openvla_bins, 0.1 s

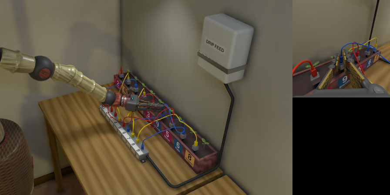R 72 52 1685, 99 17 4, -5 53 -85, 12. Base. Camera 1141, 3 -83 -56

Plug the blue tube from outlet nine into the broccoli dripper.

128 130 129 128 128 128 0 128 128 128
